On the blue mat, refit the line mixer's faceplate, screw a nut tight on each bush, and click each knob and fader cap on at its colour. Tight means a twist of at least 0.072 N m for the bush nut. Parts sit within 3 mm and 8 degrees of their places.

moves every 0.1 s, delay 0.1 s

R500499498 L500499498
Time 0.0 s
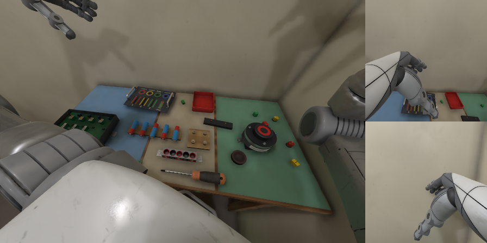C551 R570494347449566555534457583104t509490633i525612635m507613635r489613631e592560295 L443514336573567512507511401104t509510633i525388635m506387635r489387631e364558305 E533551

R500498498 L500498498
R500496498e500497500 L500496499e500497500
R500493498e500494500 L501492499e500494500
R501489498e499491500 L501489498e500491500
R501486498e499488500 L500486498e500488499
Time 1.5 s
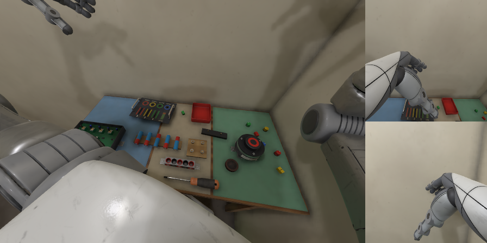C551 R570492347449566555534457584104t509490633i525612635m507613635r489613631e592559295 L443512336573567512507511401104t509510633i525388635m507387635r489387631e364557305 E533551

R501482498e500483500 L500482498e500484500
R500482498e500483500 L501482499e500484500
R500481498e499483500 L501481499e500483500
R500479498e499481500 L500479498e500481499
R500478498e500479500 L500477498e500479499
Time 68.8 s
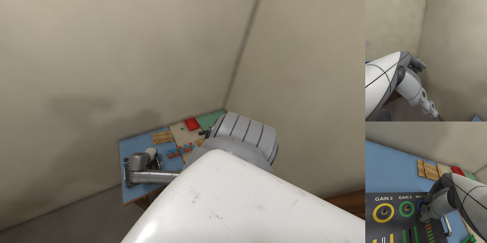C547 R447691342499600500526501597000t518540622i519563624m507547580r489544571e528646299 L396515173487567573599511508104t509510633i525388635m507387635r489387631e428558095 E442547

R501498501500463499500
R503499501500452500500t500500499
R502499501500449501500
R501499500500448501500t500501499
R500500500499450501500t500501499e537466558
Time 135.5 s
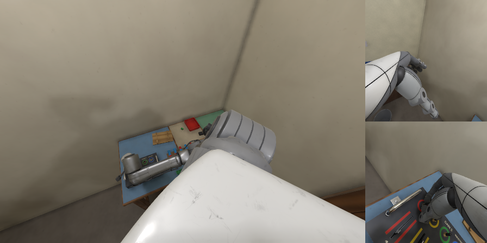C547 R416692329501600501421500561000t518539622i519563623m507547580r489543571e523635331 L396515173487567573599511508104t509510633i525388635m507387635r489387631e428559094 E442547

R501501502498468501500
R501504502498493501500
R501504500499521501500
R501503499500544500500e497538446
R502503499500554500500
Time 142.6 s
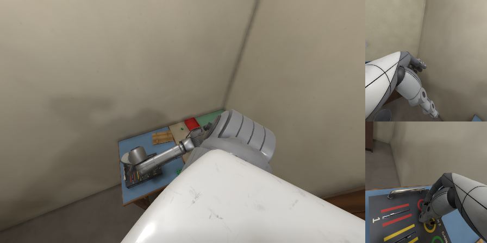C547 R416692329500600500407500536000t518539623i519562624m507547574r489545565e525628342 L396515173487567573599511508104t509510633i525388635m507387635r489387631e428559094 E442547

R501500500500501500500t502515494i502487494m500500499r500500499
R501500500500508500500t502515494i502487493
R501501500500515500500t502516493i502486492m500501498r500500499
R501501500500518500500t502517492i502486492r500501499
R501501499500518500500t502518492i503485492r500501499e494512479
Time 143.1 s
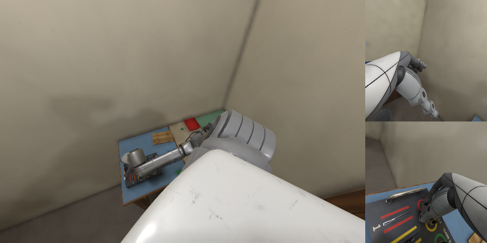C547 R416692329500600500413501550000t518538623i519561624m507548572r489545564e524631338 L396515173487567573599511508104t509510633i525388635m507387635r489387631e428559094 E442547

R501501499501518500500t502519492m500500499r500501499
R501501499501519500500t502519492i503484491r500500499
R501502499500519500500t502520491i503483490m500500499r500500499
R501502499500519500500t502521491i501482490m500500499r500500499
R500502499500519500500t503522490i499482489m500500499e488508481
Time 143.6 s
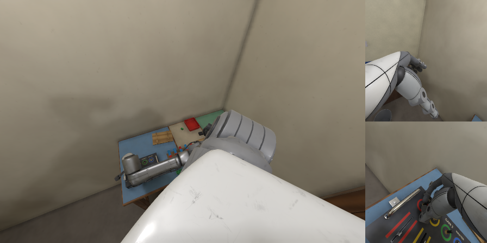C547 R416692329500600500435500576000t518539623i523561624m507548570r489546562e521637326 L396515173486567573599511508104t509510633i525388635m507387635r489387631e428559094 E442547

R501501499500519500500t503522490i501481489m500500499r500501499
R501501500500519500500t503523489i502480488m500500499
R502502500500519500500t503523489m500501499r500500499
R502502500501519500500t503524489
R501502499501518500500t504524489m500500499
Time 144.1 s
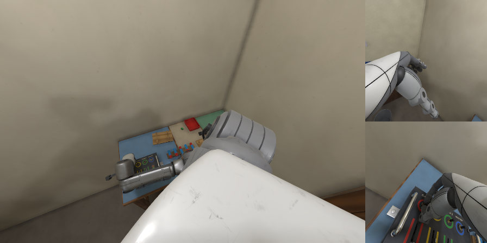C547 R416692329500600499465500594001t518538623i520562624m507549569r489546561e514641316 L396515173486567573599511508104t509510633i525388635m507387635r489387631e428559094 E442547

R501502499500511500500t503524489r500500499
Rt503524489
R501502500500501499500t503524489
Rt504524489
hold
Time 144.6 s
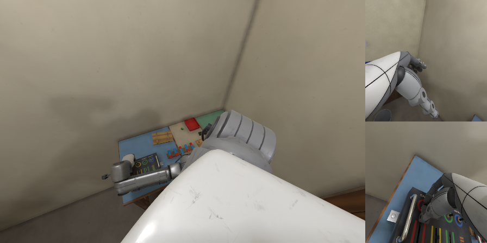C547 R416692329500600500477500597001t517538623i520562624m507548568r489546560e511642311 L396515173487567573599511508104t509510633i525388635m507387635r489387631e428559094 E442547

Rt503518492i502484491
R501501500t501506498i501494498
R501499500t500499500i500501500
R501496500
R501491500t500498500i500502500
R501484500i500502500m500499502r500499502e498498504
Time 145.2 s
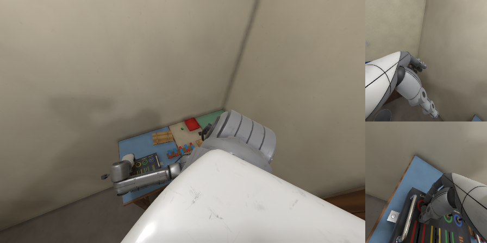C547 R417691329500600500478500597002t517537623i520562624m507548568r489546560e511642310 L396515173487567573599511508104t509510633i525388635m507387635r489387631e428558094 E442547

R505479502t499496499i499505499m500499506r500499505e501498506
R522480509500502500500t499494499i498508499m500498508r500499506e517500507
R541485515500503500500m500499508r500499506e535502508
R551489519500503500500m500500506r500499505e544501508
R553491519500503500500r500499504e546499507
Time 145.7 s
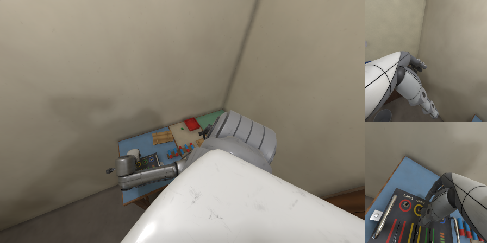C547 R428682333500600500480500598012t516531622i518571623m507546577r489544567e519642314 L396515173487567573599511508104t509510633i525388635m507387635r489387631e429559094 E443547

R551493519500504500500m500501502r500499503e545497506
R551496519500504500500e546495505
R551499519500503499500e547492504
R552500519500503499500e547489502
R552500519500504500500e547487501
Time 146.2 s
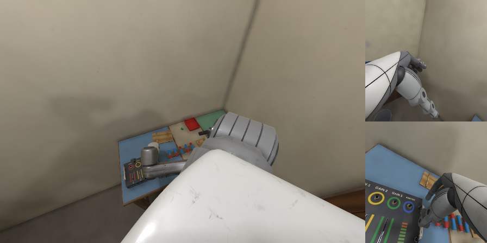C547 R455679344500600500486500599013t516530622i518572623m507547580r489543571e544640317 L396515173487567573599511508104t509510633i525388635m506387635r489387631e428559094 E442547

R552500519500504500500e547485501
R552500519500504499500e546482500
R552499519501504499500e545479499
R551500519501504500500e545477498
R552500519500504500500e544475497
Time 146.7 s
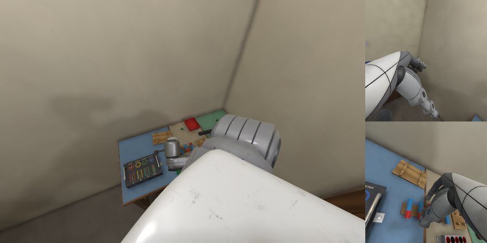C547 R483679354500600500494500600013t516530622i518572623m507547580r489543571e570631317 L396515173487567573599511508104t509510633i525388635m507387635r489387631e428559094 E442547

R552500519500503500500e542472496
R552500519500503500500e540471494
R551500519500504500500e537470493
R550501518500504500500e533470493
R550505518501504499500e529471492
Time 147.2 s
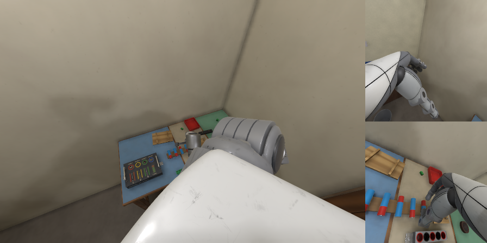C547 R511680365500600499500501600013t516530622i518572623m507547580r489543571e593615315 L396515173487567573599511508104t509510633i525388635m507387635r489387631e428559094 E442547

R549510518501504499500e525475490
R547516517501503500500e520481489
R545521517500503500500e515487489
R541523515500503500500e509492490
R536522513501503500500e505496491
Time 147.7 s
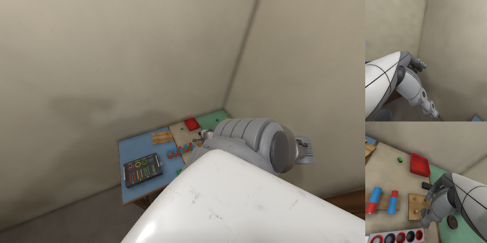C547 R536687375500600499507501600013t516530622i518572623m507547580r489543571e605602310 L396515173486567573599511508104t509510633i525388635m507387635r489387631e427559094 E442547

R524515509
R512507505
R504503501
R501501500500501500500
hold
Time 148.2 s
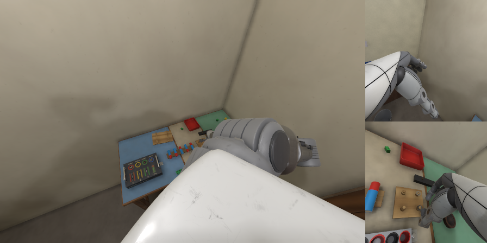C547 R545693378500600500509500600013t516530622i518572623m507547580r489543571e607601308 L396515173486567573599511508104t509510633i525388635m507387635r489387631e428559094 E442547

hold
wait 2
R499500500
hold
R499500500
hold
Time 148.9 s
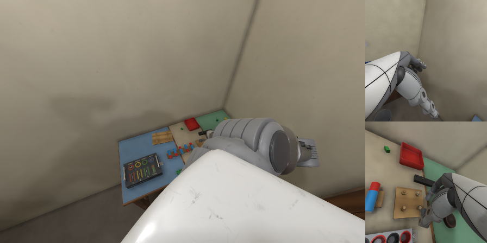C547 R545694378500600500509500600013t516530622i518572623m507547580r489543571e607602308 L396515173486567573599511508104t509510633i525388635m507387635r489387631e428559094 E442547

hold
hold
R500506500500499500500
R500513500500498500500
R501513500
R500510500
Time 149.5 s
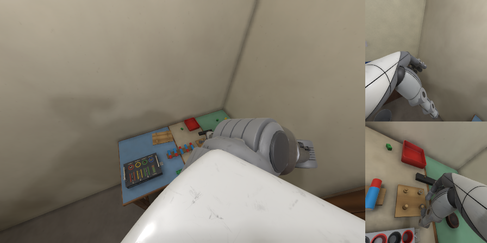C547 R545697378500600500508500600013t516530622i518572623m507547580r489543571e606603307 L396515173486567573599511508104t509510633i525388635m507387635r489387631e428559094 E442547

R500509500
R500508500
hold
R500501500
hold
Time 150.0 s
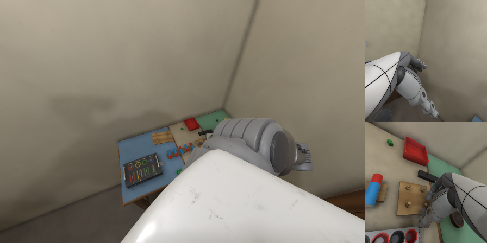C547 R545701378500600500508500600013t516530622i518572623m507547580r489543571e604606306 L396515173486567573599511508104t509510633i525388635m507387635r489387631e428559094 E442547

hold
Rt501504500i500497500
Rt501505500i500495500
Rt501505500
Rt501505500i501495500
Rt501505500i501495500
Rt501505500i501495500
